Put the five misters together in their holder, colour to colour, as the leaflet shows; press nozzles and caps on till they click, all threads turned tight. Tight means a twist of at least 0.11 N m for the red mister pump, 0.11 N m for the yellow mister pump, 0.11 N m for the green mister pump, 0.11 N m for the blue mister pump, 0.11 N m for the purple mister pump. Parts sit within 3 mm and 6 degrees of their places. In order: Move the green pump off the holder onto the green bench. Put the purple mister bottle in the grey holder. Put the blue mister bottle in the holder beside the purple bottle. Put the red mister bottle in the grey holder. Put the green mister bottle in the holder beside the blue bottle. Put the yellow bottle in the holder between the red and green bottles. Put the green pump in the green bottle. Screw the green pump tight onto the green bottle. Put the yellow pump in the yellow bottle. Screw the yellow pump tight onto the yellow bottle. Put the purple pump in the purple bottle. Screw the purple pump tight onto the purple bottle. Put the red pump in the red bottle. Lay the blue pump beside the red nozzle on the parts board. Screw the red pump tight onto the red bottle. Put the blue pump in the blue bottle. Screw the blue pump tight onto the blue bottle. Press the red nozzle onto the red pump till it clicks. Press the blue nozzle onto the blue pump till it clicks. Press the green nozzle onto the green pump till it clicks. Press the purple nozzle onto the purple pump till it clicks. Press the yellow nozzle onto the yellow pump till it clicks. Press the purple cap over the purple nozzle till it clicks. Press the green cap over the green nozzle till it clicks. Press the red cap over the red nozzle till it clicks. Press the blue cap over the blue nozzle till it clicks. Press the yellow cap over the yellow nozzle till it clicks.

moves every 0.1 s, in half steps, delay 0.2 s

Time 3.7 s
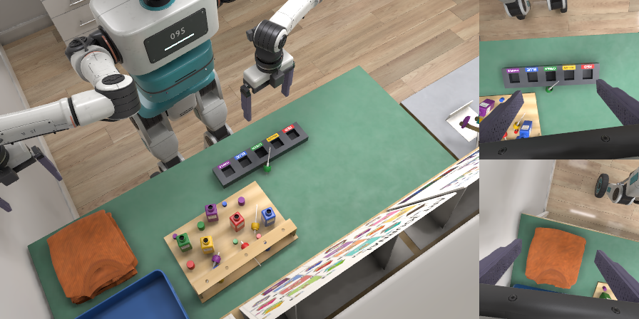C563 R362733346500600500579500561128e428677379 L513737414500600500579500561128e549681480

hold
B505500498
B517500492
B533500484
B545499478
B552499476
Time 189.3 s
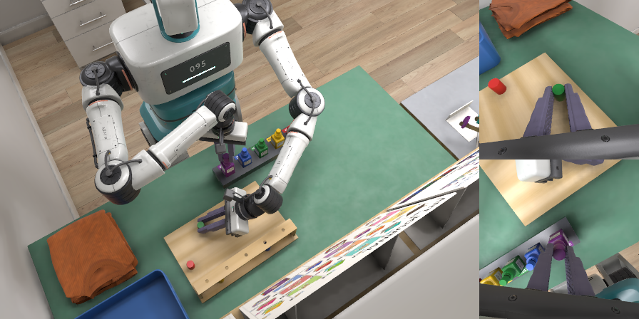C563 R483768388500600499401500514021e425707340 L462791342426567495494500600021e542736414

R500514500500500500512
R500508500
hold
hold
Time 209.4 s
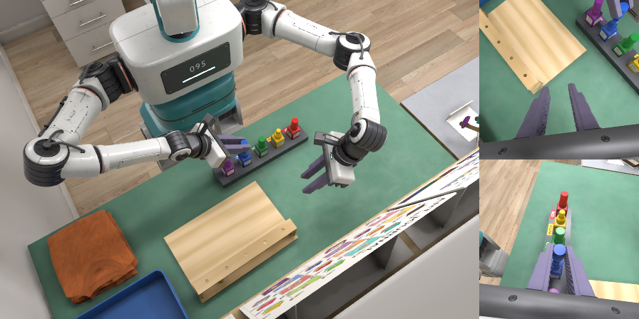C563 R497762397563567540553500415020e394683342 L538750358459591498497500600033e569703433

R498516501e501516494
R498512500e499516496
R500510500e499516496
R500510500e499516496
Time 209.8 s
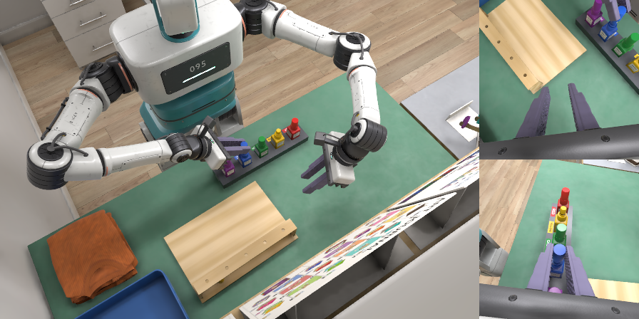C563 R497765397563567540553500415020e395686340 L538750358459591498497500600033e569703433

hold
hold
hold
R500512500
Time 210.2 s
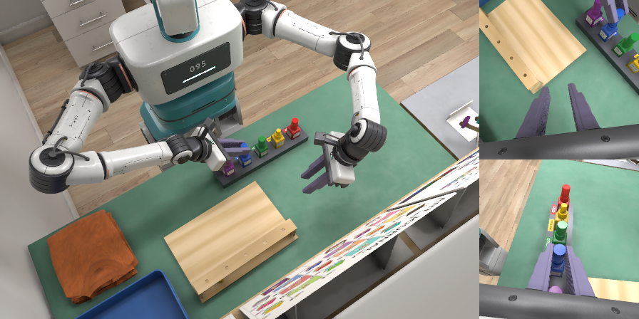C563 R497767397563567540553500415020e395688340 L538750358459591498497500600033e569703433

R500520500e503524495
R502518500e496530491
R500512498e497522495
R500512498
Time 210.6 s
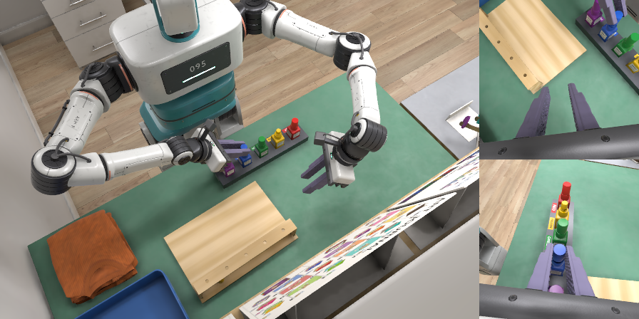C563 R497770397563567540553500415020e395692339 L538750358459591498497500600033e569702433

R500512500
R498514500
R498510500
R498496500
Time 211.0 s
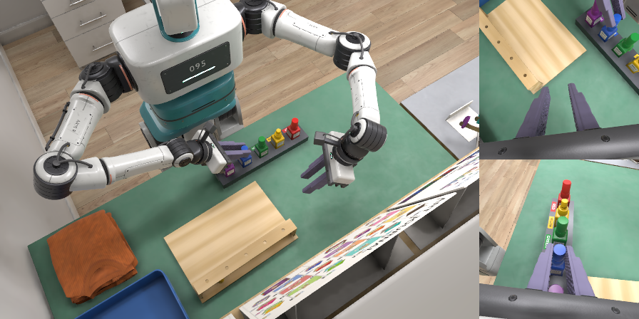C563 R497771397564566540553500415020e394694338 L538750358460591498497500600033e569702433

R498482500
R500480500
hold
hold
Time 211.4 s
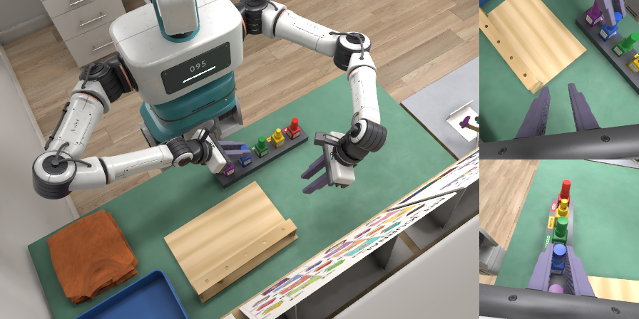C563 R497769397563567540553500415020e394693339 L538750358459591498497500600033e569703433

R500500500
R500502500
R500510500
R500516500500500500513
R500512500
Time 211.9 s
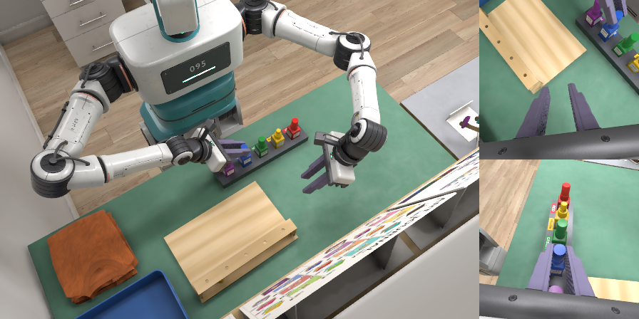C563 R497769397563567540553500415020e394693339 L538750358459591498497500600033e569702433

hold
hold
hold
hold
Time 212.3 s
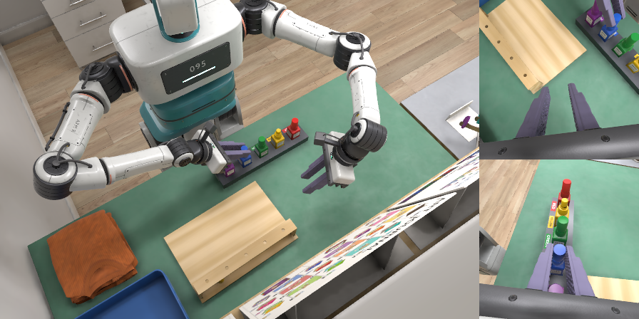C563 R497771397563567540553500415033e394694338 L538750358459591498497500600033e569702433

R498498500
R493492496
R486484489498500500500e480484508
R473470477492498498500
R461454464482492498500
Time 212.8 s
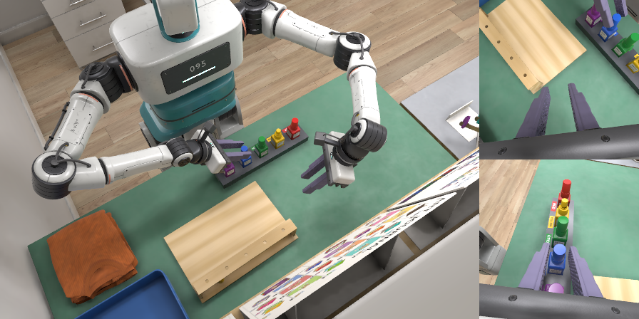C563 R496769396563567540553500415033e392692339 L538750358459591498497500600033e569703433

R459444439462482497500
R461442413443474497500
R468454392431466498500
R475472379422460500500e473472520
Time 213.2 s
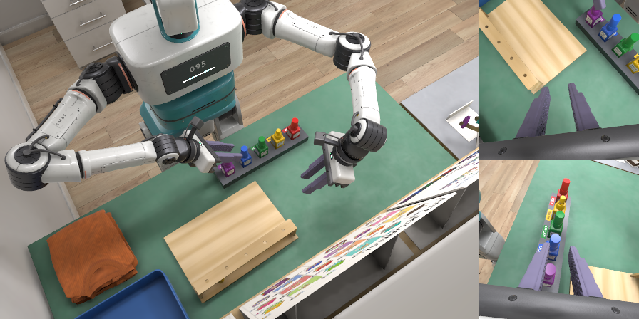C563 R488759385561573530561481423033e376687345 L538750358459591498497500600033e569703433

R476494373419458506500e489474514
R474510373417456511500e496484507
R470528374418456518500e501492502
R467542377421456522500e507496497
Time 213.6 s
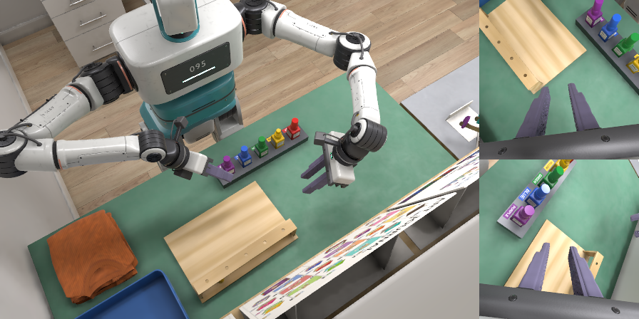C563 R482754359555583501579448467033e371683348 L538750358459591498497500600033e569702433

R468554384424456525500e511516490
R470566390428460528500e511544480
R475576396435464532500e519562474
R484578402441468531500e527562473
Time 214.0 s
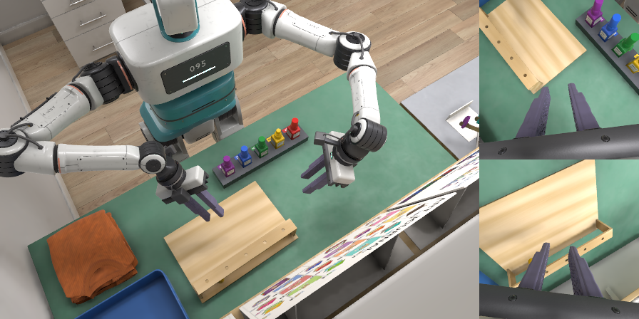C563 R475764333546583469588460525033e372687346 L538750358459591498497500600033e569703433

R502570414453474526500
R516556432466482521500e546536478
R521534454481490512500e532532485
R517518473e518522492
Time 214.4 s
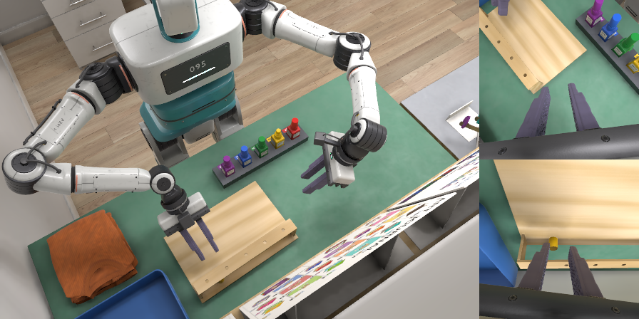C563 R473780313538576448584495554033e380698341 L538750358460591498496500600033e569703433

R507508487e505510497
R503502497
hold
hold
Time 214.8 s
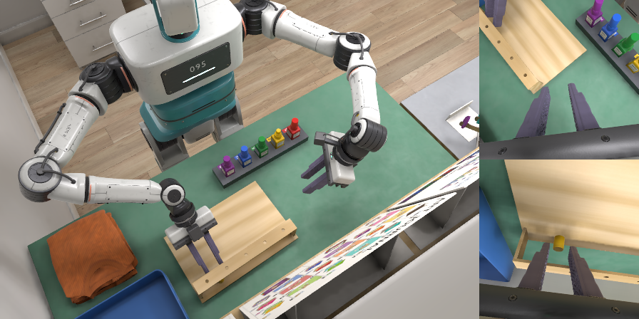C563 R475784308537575445583500556033e383701340 L538750358460591498497500600033e569703432

R505506497
R509516490500502500500
R513526480
R516532475
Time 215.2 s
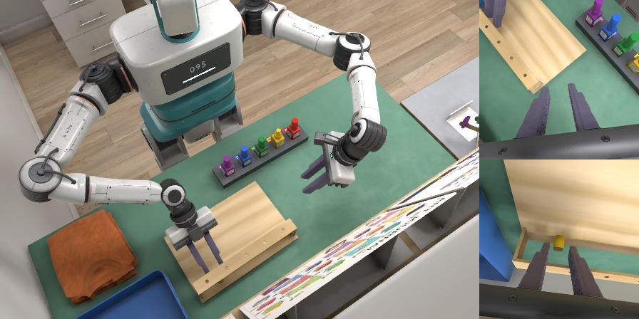C563 R476785307537574444583500556033e384702339 L538750358460591498497500600033e569703432

R513526480
R507516487498500500467
R503508495
hold
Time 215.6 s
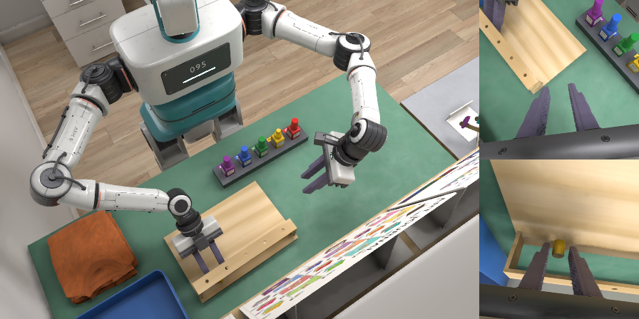C563 R479791303537574444583500555033e388705338 L538750358460591498497500600033e569703432

hold
R500500500
hold
hold
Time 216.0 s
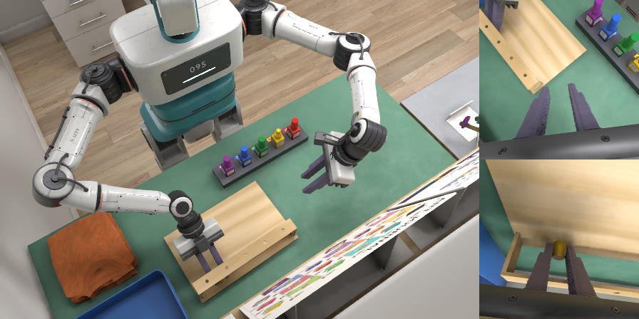C563 R479791303537574444583501555020e388705338 L538750358459591498497500600033e569703432

R494496507
R488492516
R481484528
R476476542502500500500
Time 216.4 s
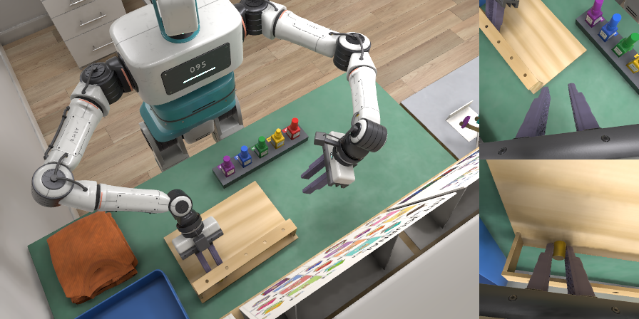C563 R478790304537574444583501555020e387705338 L538750358459591498497500600033e569703432

R480466557504494501500
R491458572503488503500
R514450588503480505500e505462503
R538446599504474507500
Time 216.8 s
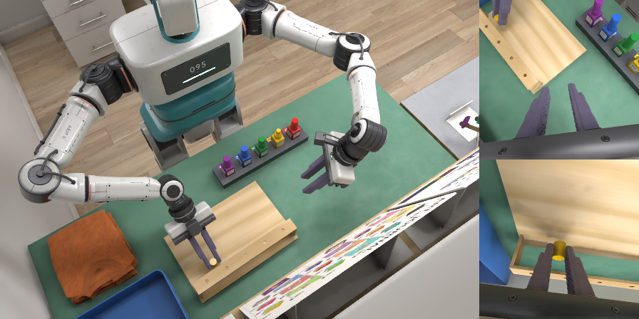C563 R474783317539575447581500559020e380702340 L538750358459591498497500600033e569703432

R551448605506470508500
R557454606507468506500
R559458606505466503500
R559462608503466503500e561464502
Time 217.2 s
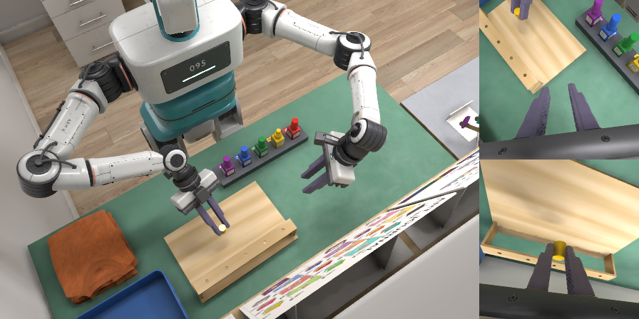C563 R484771339545579459566501575020e389692340 L538750358459591499497500600033e569702433

R558466610504466501500e565466505
R558470612504466499500e568470508
R558472612502466499500
R556476614501466496500
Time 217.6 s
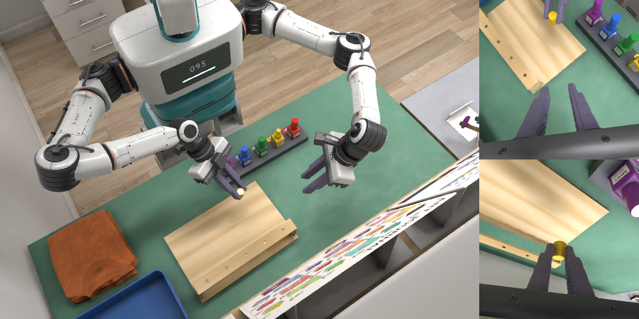C563 R497764364553580473544500590020e404684340 L538750358459591498497500600033e569702433

R556480614501466494500
R553484615501466494500
R553488615499468494500e584492528
R556492612500470492500
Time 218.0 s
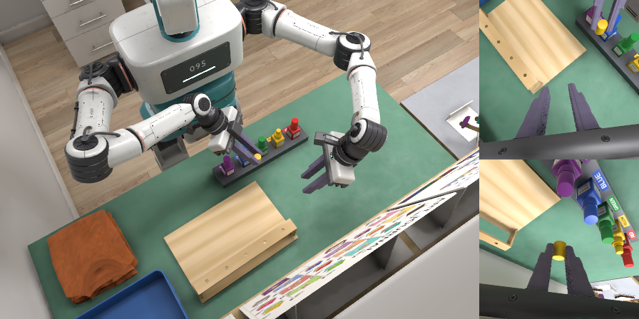C563 R508759386560579486523499597020e417682343 L538750358460591499497500600033e569702433

R557504600500474492500
R552516578500478492500
R537518546499484494500
R521516517
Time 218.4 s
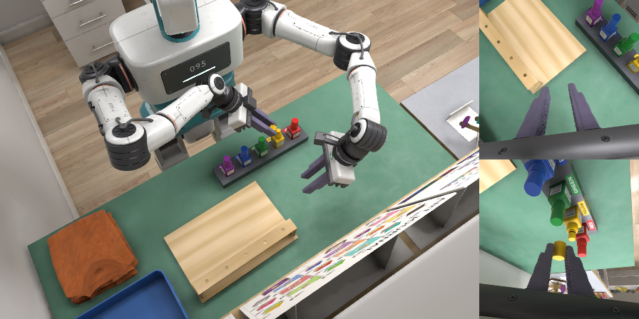C563 R522760411566575500500500600020e440684351 L538750358459591498497500600033e569703432

R508510502500498498500
hold
R500500498
hold
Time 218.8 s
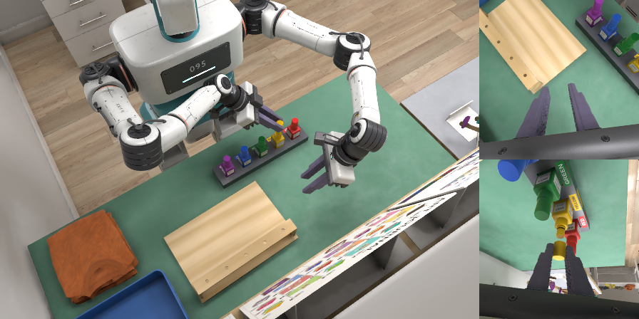C563 R524762414567574503496500600020e442686352 L538750358460591498497500600033e569702433

hold
R498510500
R497518497
R499516498
R500512500
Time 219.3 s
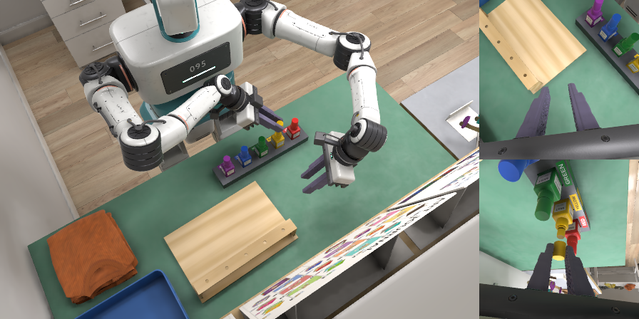C563 R524764413567574502496500600020e442688351 L538750358459591498497500600033e569703433

R500512500
R500512500
hold
hold
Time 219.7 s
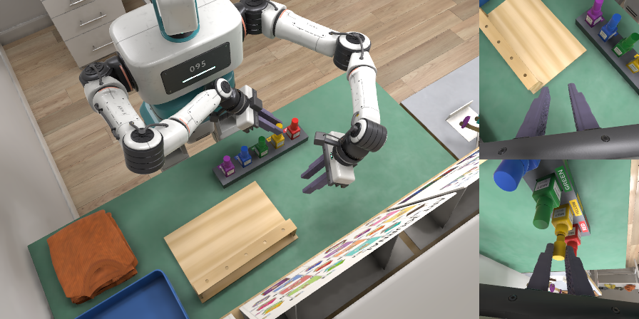C563 R524767413567574502496500600020e443690351 L538750358459591498497500600033e569703433

hold
R500510500
R500520500
R500520500
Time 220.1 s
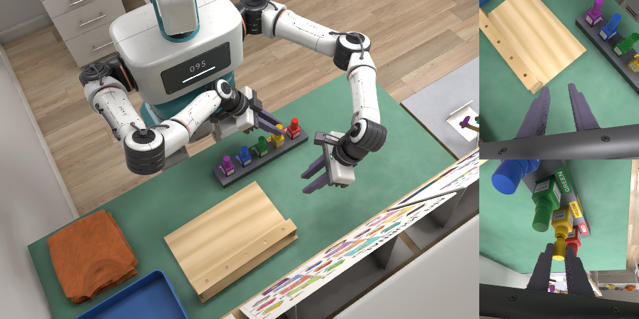C563 R524768413567574502496500600020e443691351 L538750358459591498497500600033e569703433

R500512498
R498512500
R498514500
R498514500500500502500
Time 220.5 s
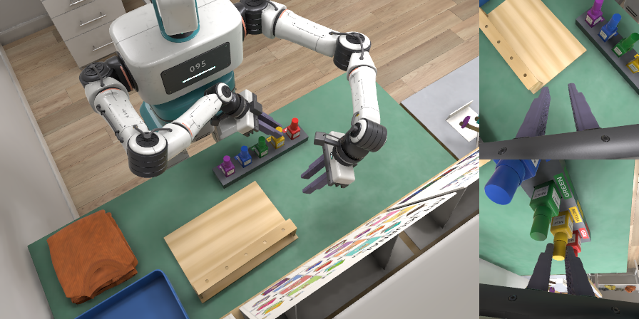C563 R524771413567574503496500600020e444693351 L538750358460591498497500600033e569702433

R500510498
R500496498
R500482500
R500482500
